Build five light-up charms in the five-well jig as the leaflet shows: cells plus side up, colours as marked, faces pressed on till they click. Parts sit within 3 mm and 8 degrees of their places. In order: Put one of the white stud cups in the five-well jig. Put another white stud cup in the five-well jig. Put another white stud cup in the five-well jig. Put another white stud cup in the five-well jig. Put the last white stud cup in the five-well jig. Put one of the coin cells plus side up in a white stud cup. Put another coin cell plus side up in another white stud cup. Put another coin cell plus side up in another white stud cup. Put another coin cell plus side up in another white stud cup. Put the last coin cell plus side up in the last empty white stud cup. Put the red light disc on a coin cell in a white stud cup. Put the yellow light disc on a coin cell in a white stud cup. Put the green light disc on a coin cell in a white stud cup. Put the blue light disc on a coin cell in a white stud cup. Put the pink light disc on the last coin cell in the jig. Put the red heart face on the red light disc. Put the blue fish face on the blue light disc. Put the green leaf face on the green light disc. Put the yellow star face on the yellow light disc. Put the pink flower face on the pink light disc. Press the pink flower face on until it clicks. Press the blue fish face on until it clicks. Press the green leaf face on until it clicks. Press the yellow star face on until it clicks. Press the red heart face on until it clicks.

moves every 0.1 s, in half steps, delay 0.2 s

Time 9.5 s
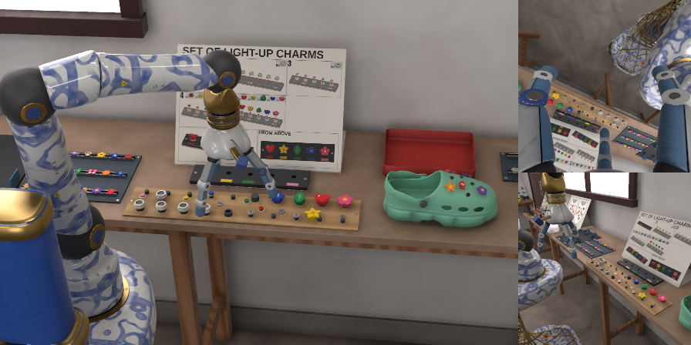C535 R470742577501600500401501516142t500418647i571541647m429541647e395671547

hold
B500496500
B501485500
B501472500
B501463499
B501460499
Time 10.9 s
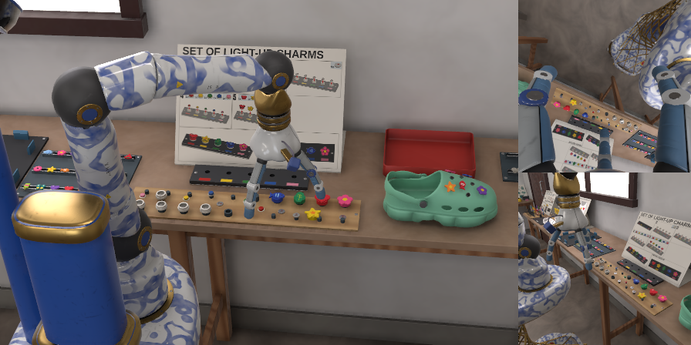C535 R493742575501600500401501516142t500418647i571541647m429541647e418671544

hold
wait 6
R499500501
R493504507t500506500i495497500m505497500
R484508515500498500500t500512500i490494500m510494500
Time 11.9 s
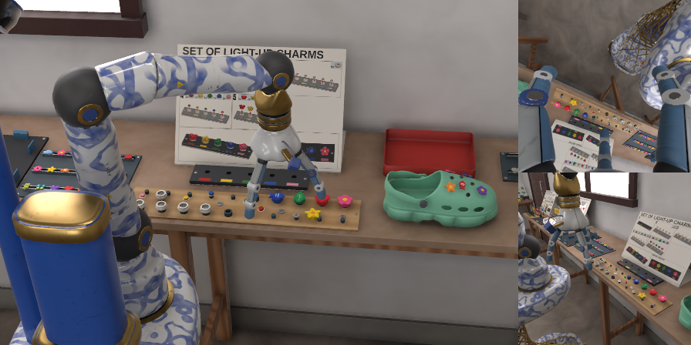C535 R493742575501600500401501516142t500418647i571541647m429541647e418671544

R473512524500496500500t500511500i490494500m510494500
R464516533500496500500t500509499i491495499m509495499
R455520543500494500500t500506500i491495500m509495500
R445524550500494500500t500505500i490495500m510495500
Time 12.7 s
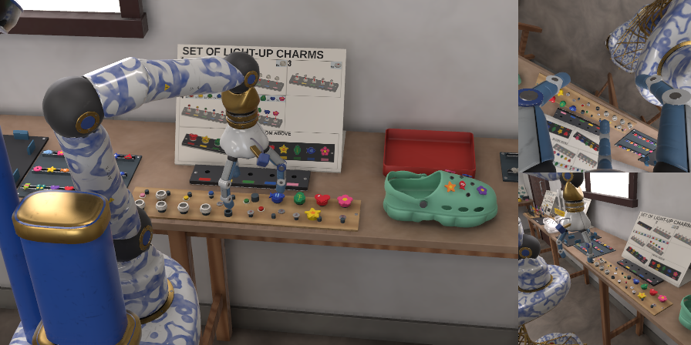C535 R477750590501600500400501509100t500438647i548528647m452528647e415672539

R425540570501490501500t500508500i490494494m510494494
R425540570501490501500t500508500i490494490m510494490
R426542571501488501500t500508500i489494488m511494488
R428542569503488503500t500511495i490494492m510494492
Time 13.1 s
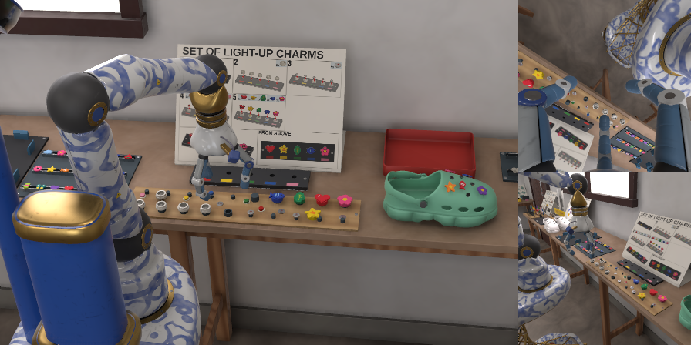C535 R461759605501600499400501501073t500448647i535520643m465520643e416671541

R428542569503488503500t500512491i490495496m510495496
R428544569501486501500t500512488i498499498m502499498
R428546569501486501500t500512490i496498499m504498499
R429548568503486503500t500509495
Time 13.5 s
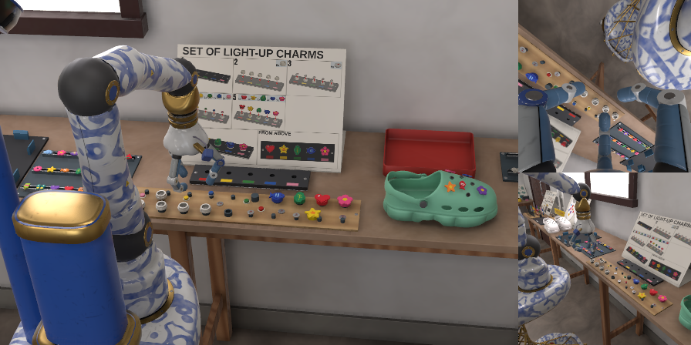C535 R445768620501600499400501492045t500462640i523513633m477514633e419669550

R429550568503484503500t500507498
R430552566503484503500t500505499
R433552564503484503500t500497502i495497498m505497498
R439552560503482503500t500502500i500499500m500499500
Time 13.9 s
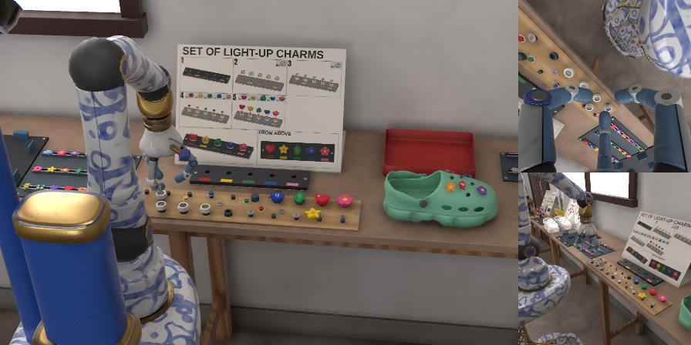C535 R430778634501600499402501481033t500474633i521512632m479512632e420669566

R447550552501484501500i501500501m499500501
R455546543501488501500i502501501m498501501
R466540534503492503500
R476534526
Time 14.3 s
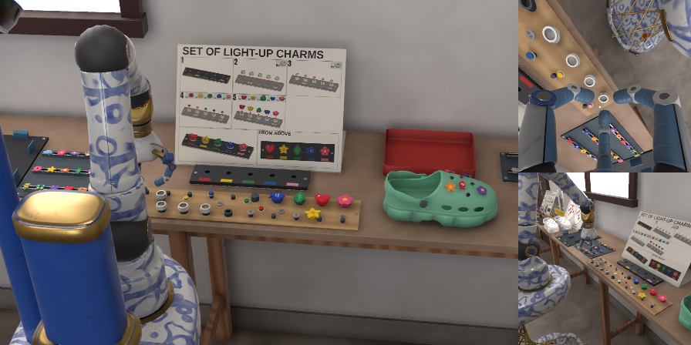C535 R417789646500600499405500470030t500476633i520511632m480511632e419672584

R484524518
R488516510
R495508506
hold
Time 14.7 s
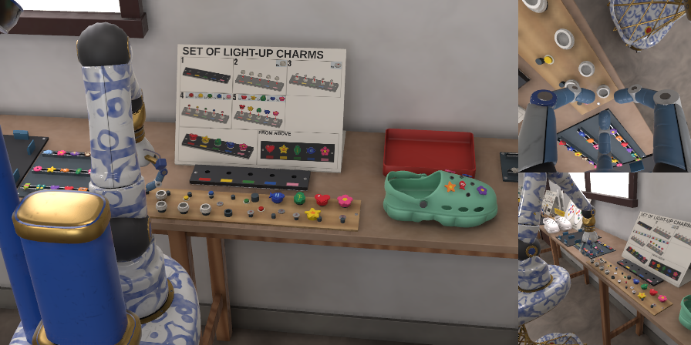C535 R412796651500600500405499468031t500477632i520512633m480512633e418675593

hold
hold
R499514504
R496528507
R496534507
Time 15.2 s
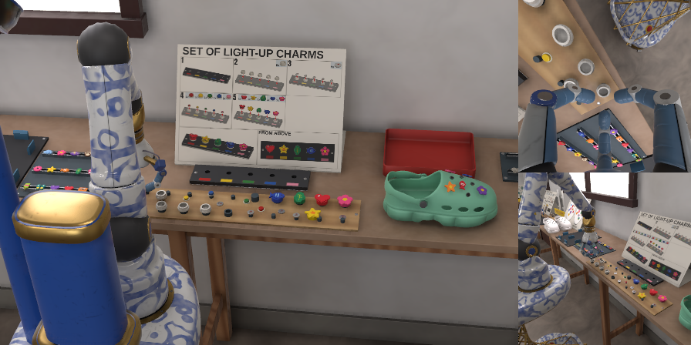C535 R412796651499600500405499468031t500477632i520512633m480512633e418675595

R497532503501500499500
R499528501
R500522500
R500514500500500500500
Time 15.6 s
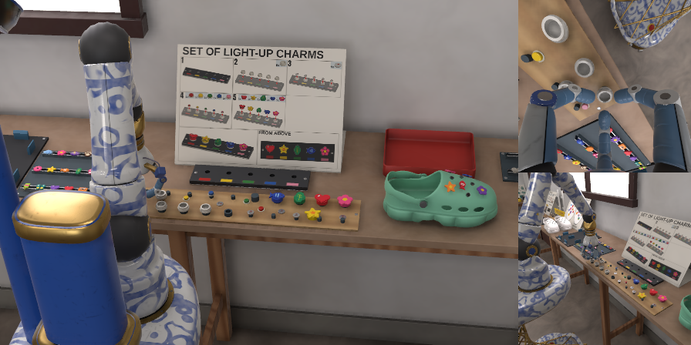C535 R411803652500600500405500468031t500477632i520512633m480512633e417678600

R500508500
hold
R500500500
hold
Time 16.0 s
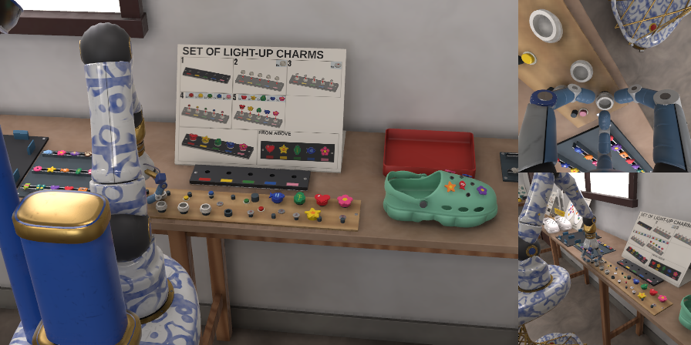C535 R411807653500600500405500468031t500477632i520512633m480512633e417680603

hold
Rt500503500i498499500m502499500
Rt500505500i496498500m504498500
Ri496498500m504498500
Rt500504500i496498500m504498500
Rt500503500i496498500m504498500
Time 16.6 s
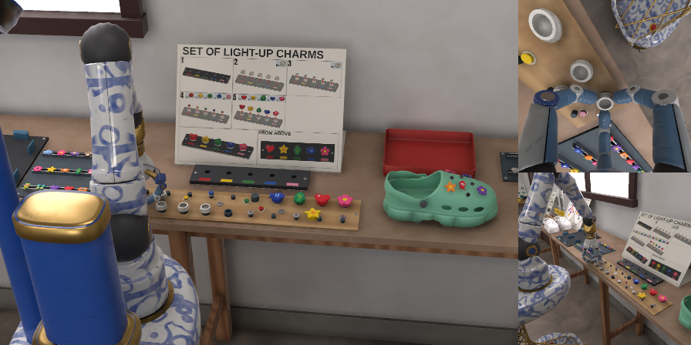C535 R411807653500600500405500468025t500480632i518510633m482510633e417680603

Rt500499500i499499500m501500500
Rt500500499i497498498m503498498
hold
Rm502499498
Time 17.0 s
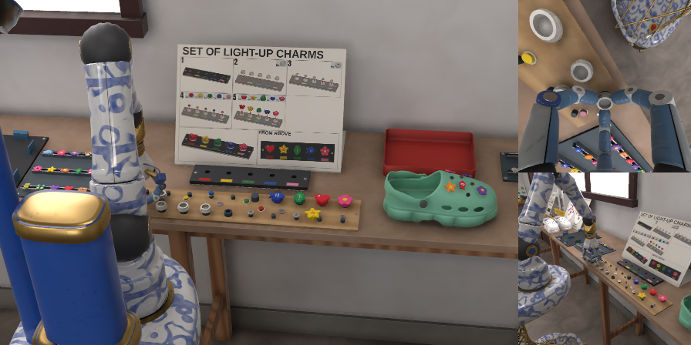C535 R411806653500600500405500468022t500481633i517509633m484509633e417679603

R500494500
R500482500
R504466501t500501499i498499499m502499499
R512456508
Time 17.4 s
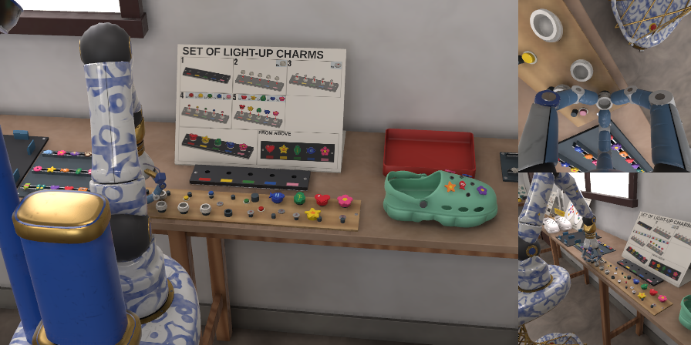C535 R411806653500600500405500468021t500481632i516509633m484509632e417679603

R528456526
R548464545
R565480557
R573496562
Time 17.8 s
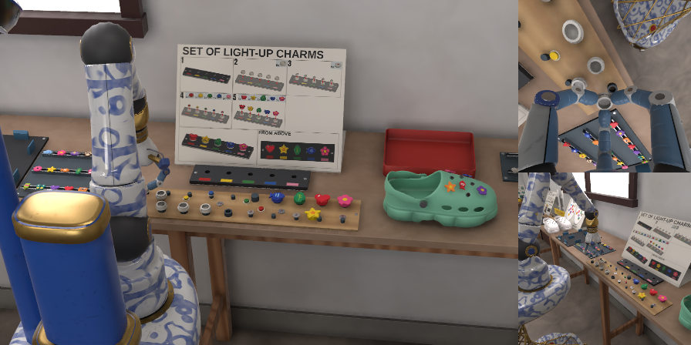C535 R415797656500600500405500467021t500481632i516509633m484509632e418677598

R575504566
R573506565
R575506564
R573506562503498500500
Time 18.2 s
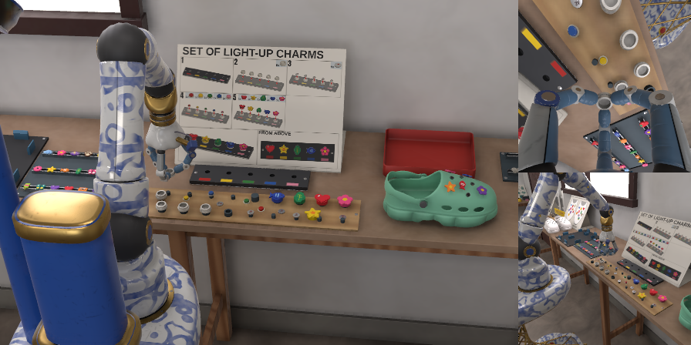C535 R431796670500600499405500467021t500481632i516509633m484509632e424681606

R563506556
R550504543
R535502530
R525500520
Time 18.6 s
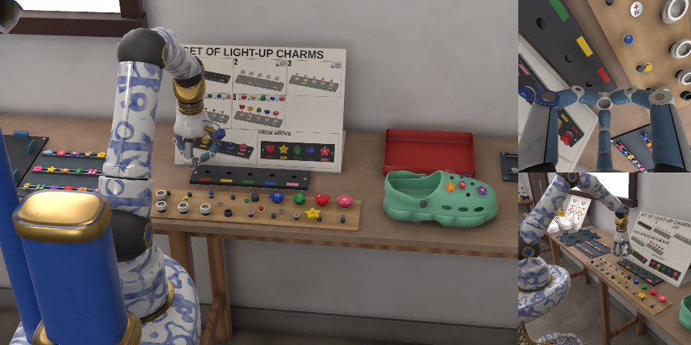C535 R445797682500600500406500467021t500481632i516509633m484509632e431689615

R513500512
hold
hold
hold
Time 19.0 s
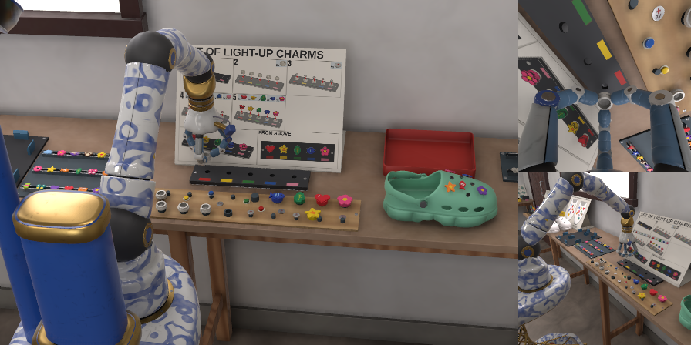C535 R450797686500600500406500467021t500481632i516509633m484509632e434692618

hold
R500512497
R501526496
R501534496
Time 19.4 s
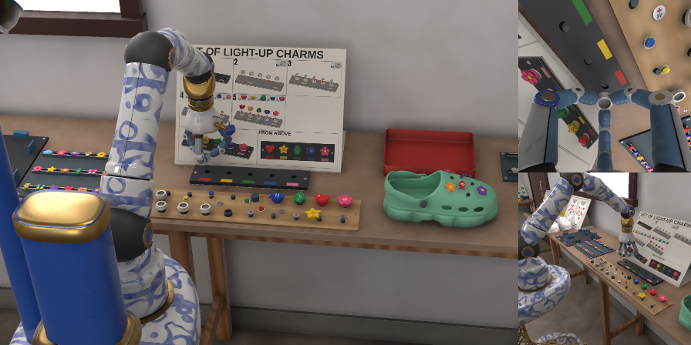C535 R450797686500600500406500467021t500481632i516509633m484509632e434692618

R501532499
R501526499
R501520499
R499512499
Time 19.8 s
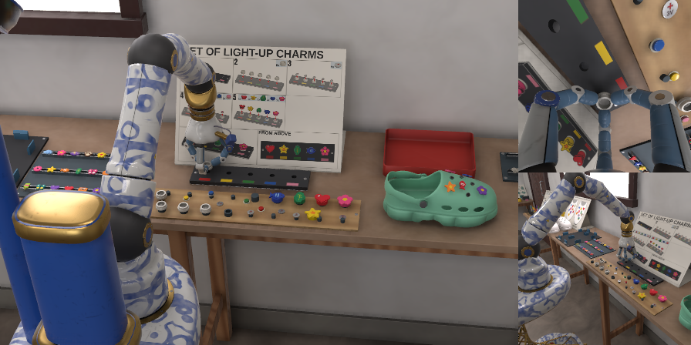C535 R450804685500600500406500467021t500481632i516509633m484509632e435694620

R500508500
Rm501499499
hold
hold
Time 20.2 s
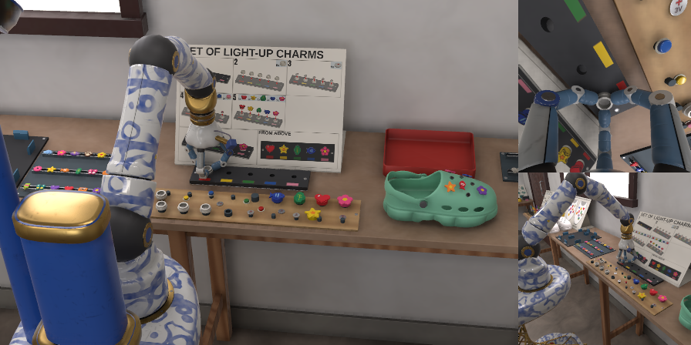C535 R450807685500600500406500467021t500481632i516509632m484509632e435695621

Ri499499500m501499500
Rt500500501i500499500m501500500
Rt500499500i501501500m499501500
R500498500t500498500i502501500m498501500
R500490500t500497500i502502500m497501500
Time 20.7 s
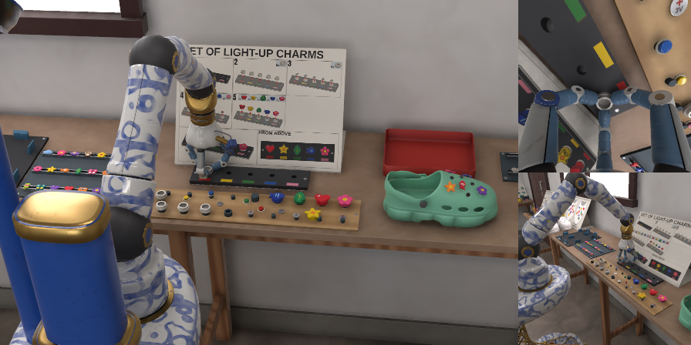C535 R450807685500600500406500467021t500481632i516509633m484509632e435695621

R499480499t500497500i503502500m497502500
R493464493499502501500
R484454485499506501500
R462460465500514500500i501501500
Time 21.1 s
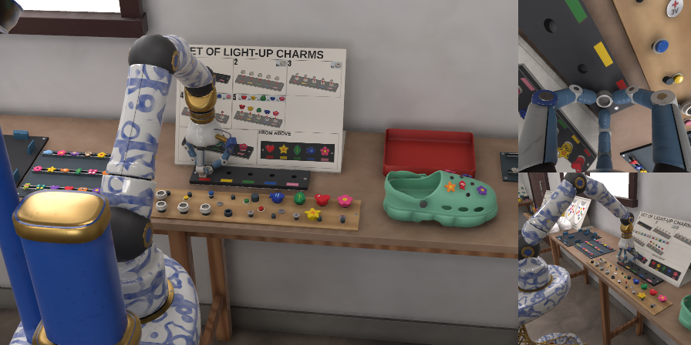C535 R450805685500600500406500467027t500478632i518510633m481510632e435694620

R438474446499522499500
R425490434499526499500
R422502428497528500500
R431506436499524501500
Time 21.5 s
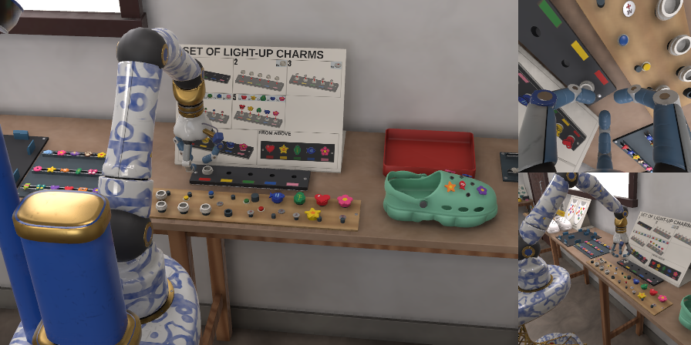C535 R442797678500600500403500476030t500477632i520511633m480511632e430687613

R444506448499518501500
R460504463497514500500
R472502474497510500500
R485502486
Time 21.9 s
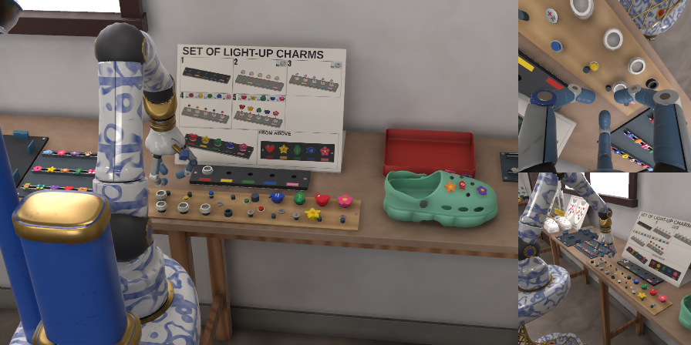C535 R428798665500600501400500493030t500477632i520512633m480512632e423680604

hold
hold
R501498501500500500500
R500500500
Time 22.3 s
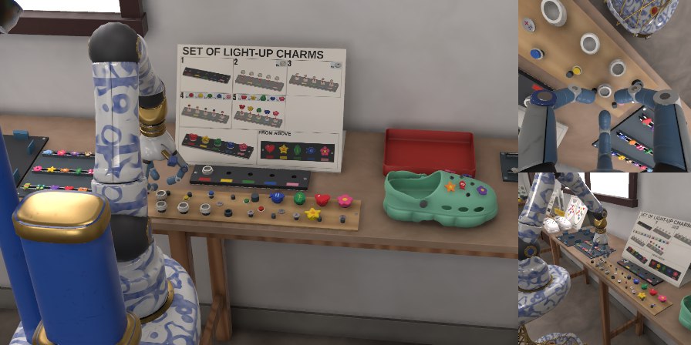C535 R424798661500600500400500498030t500477632i520512633m480512632e421679603

R499510501
R497520503e492508514
R497524503
R497524500
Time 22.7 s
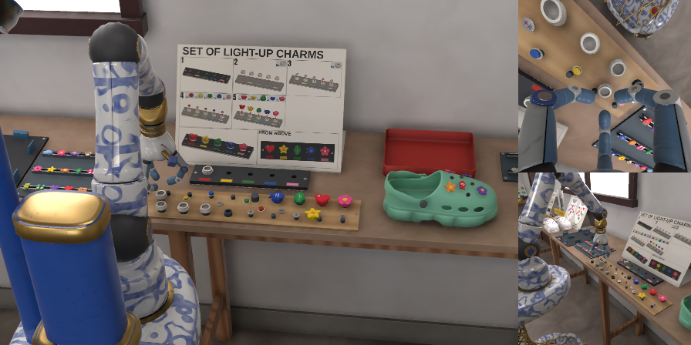C535 R424799662500600500400500498030t500477632i520512633m480512632e421680603

R500522500
R500518500
R500516500
R500512500
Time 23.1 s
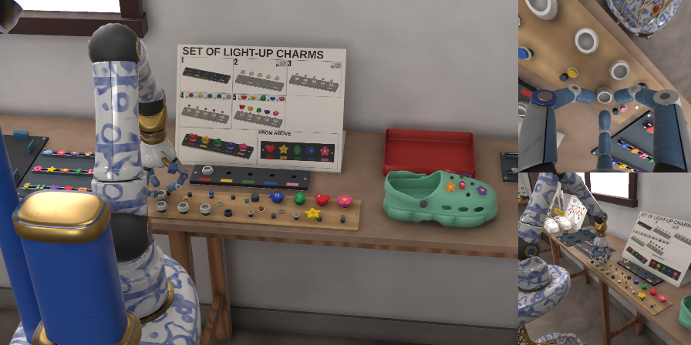C535 R423804662500600500400500497030t500477632i520512633m480512632e420682607

R500508500
R500504500
R500502500
hold
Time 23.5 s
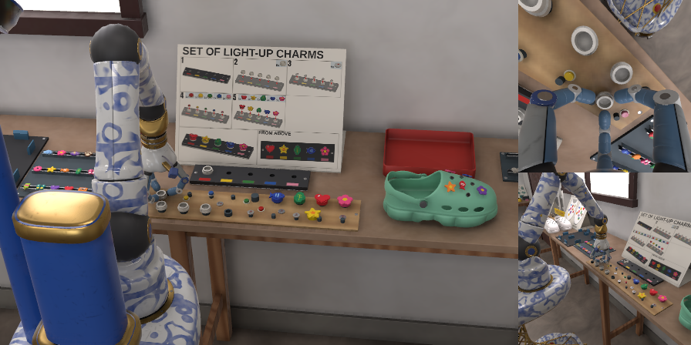C535 R423807662500600500400500497030t500477632i520512633m480512632e420683609

hold
Rt500503500i497499500m502499500
Rt500505500i496497500m504498500
Ri496497500m504498500
Rt500504500i496497500m504497500
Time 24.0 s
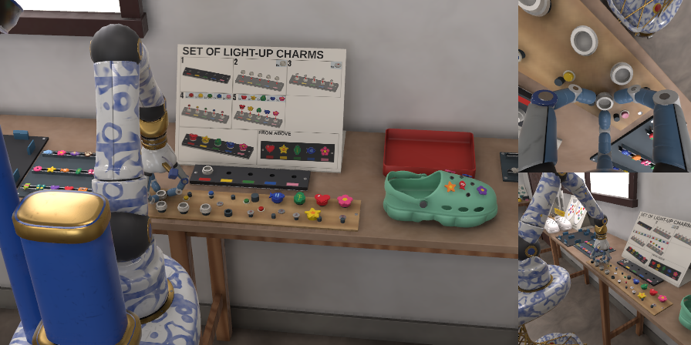C535 R423807662500600500400500497028t500478632i519511633m481511632e420683609

Rt500503500i495498500m504497500
Rt500499500i498499499m501499499
R500500500t500500499i497499498m503499498
R500492500i497499497
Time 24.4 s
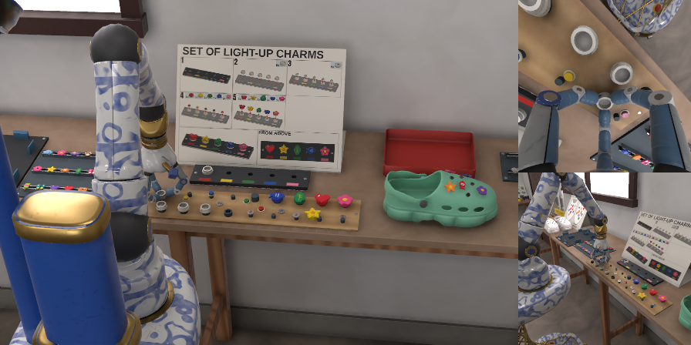C535 R423807662500600500400500497021t500482633i516509634m484509633e420683609

R500480500i498499498m502499498
R504464501t500501499
R514452508
R540452521i499499499m502499499
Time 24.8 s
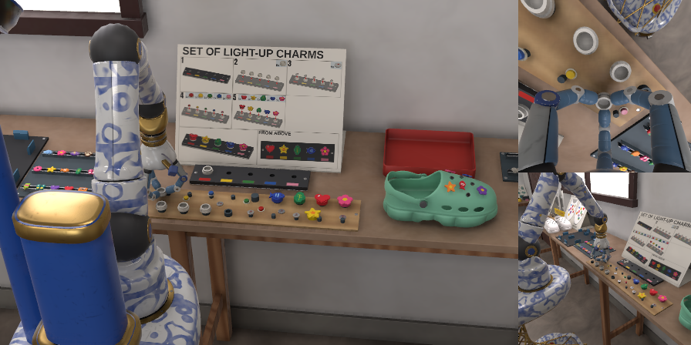C535 R423804662500600500400500497021t500481633i515509632m484509632e420682607

R567462537
R585482546
R594500551
R598508553
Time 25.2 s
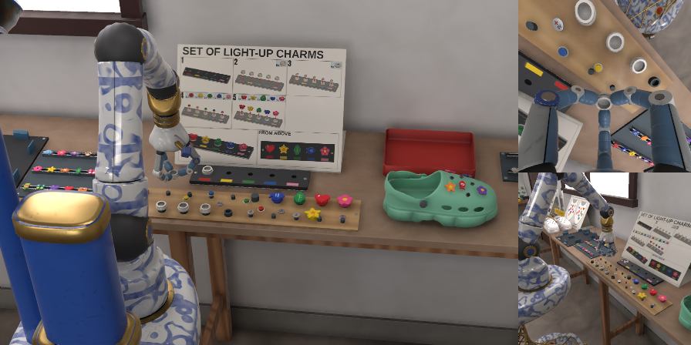C535 R433795668500600500400500497021t500481632i516509632m484509632e423681605

R595508550
R582506543503500500500
R567506537
R546504526
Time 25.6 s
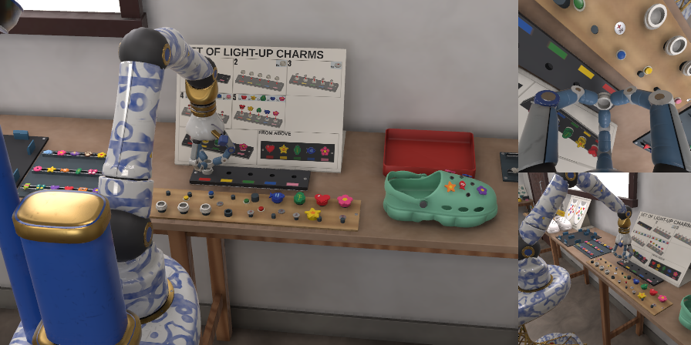C535 R454796678500600499400500497021t500481632i516509632m484509632e432688613

R530500517
R517498508
hold
R500500500
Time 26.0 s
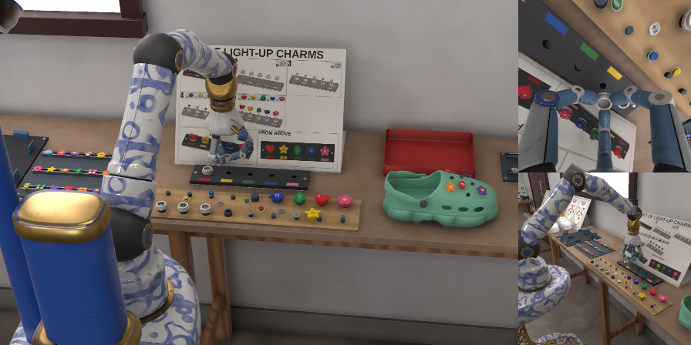C535 R463797683500600500400500497021t500481632i516509632m484509632e438693618

hold
R500502500
R500514497
R498528496
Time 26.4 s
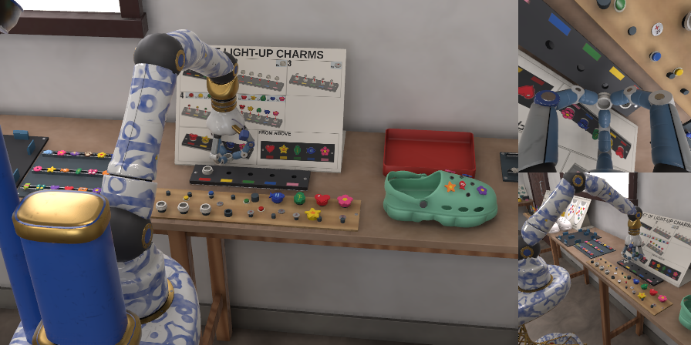C535 R463797683500600500400500497021t500481632i516509632m484509632e438693618

R500534497t500502499i499498500
R500532497e498514514
R499526499
R499520499i499499499
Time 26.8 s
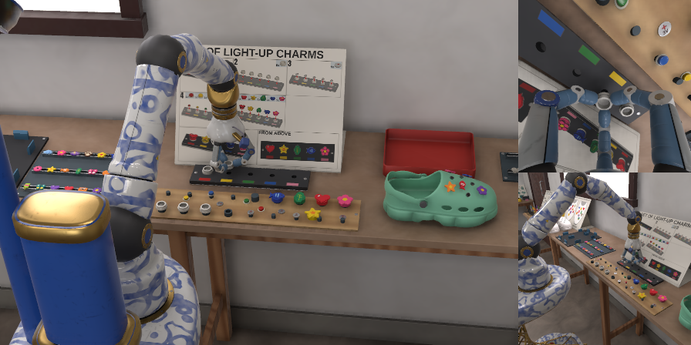C535 R463803683500600500400500497021t500481632i516508633m484509632e439695619

R500512500
R500506500
R500502500
hold
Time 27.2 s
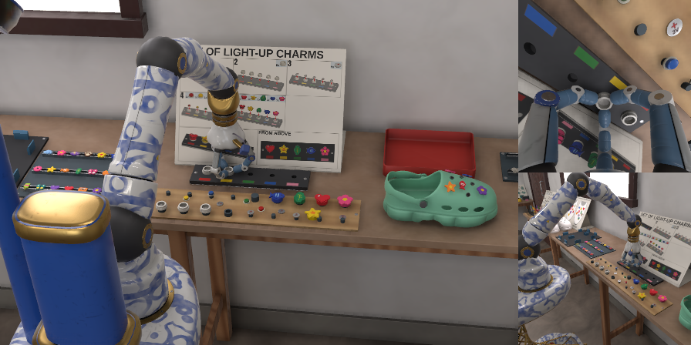C535 R463807683500600500400500497021t500481632i516508633m484509632e438697621

hold
Rt500501500m501499500
Rt500499500i500499500m501500500
Ri501501500m499501500
R500498500t500498500i502501500m498501500
R500492500t500497500i503502500m497502500
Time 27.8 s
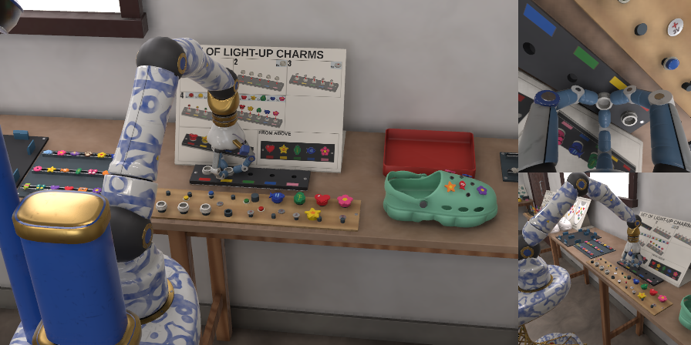C535 R463807683500600500400500497021t500480632i516508632m484509632e438697621

R500482500t500497500i504503500m497502500
R497468497
R490456491500498500500m498501500
R469454474499492501500
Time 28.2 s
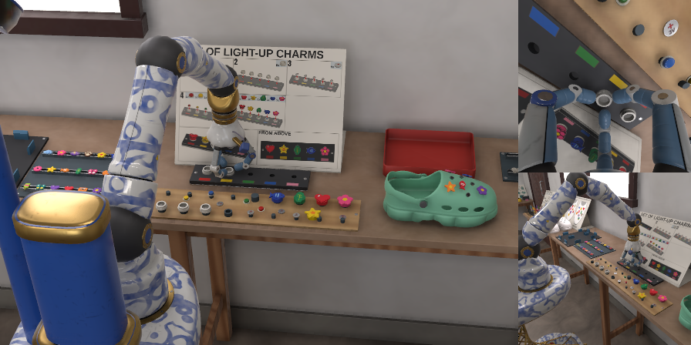C535 R463804683500600500400500497029t500477632i519510632m481511632e438696621

R450462457499488501500
R437478444500484500500
R428494436499482499500
R424502435497482500500
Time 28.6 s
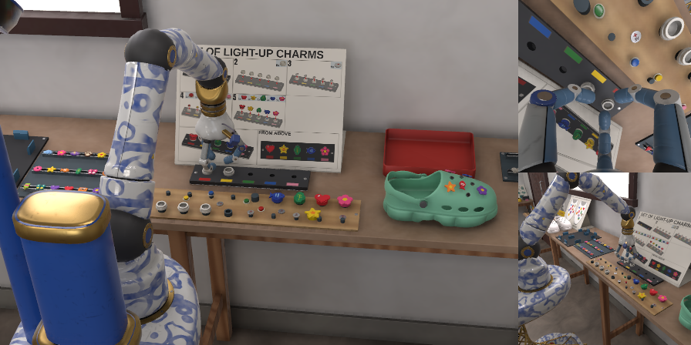C535 R455796676500600501400500491031t500477632i521511633m480512632e435689614

R424506435499482501500
R427506435499482501500
R430506438499484501500
R437504447497486500500
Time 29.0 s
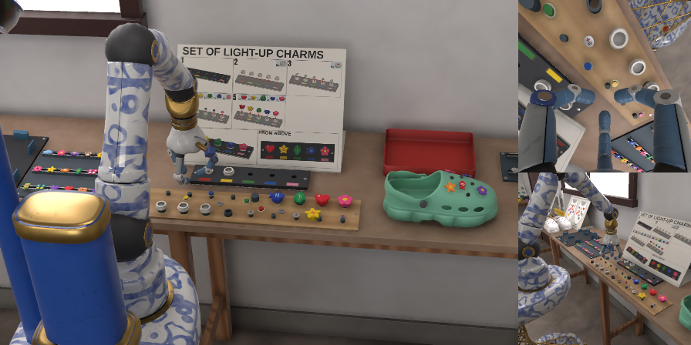C535 R439796662500600501402500478031t500477632i521511633m480512632e428681603

R450502457499488499500
R463500469500492500500
R476500478499494501500
R488500489
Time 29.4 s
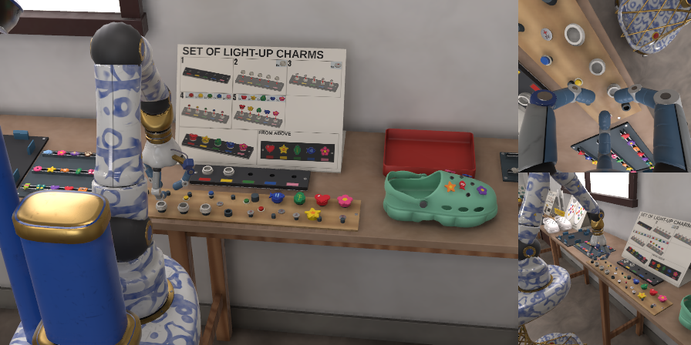C535 R427797652501600501405501469031t500477632i521511633m480512632e423676596

R496500496
hold
hold
R500512503
R499524504
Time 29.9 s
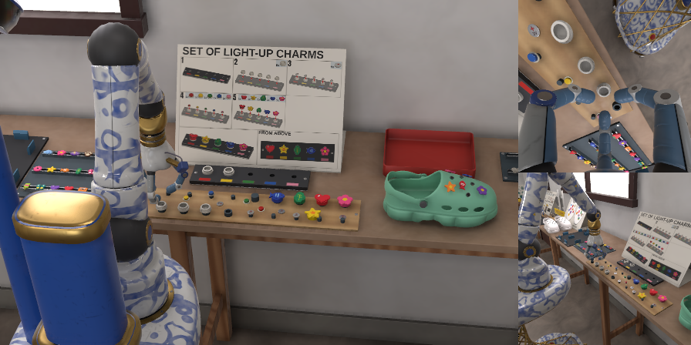C535 R425797650500600500406500467031t500477632i521511633m480512632e422675594

R497530503
R499528501
R500526500
R500520500
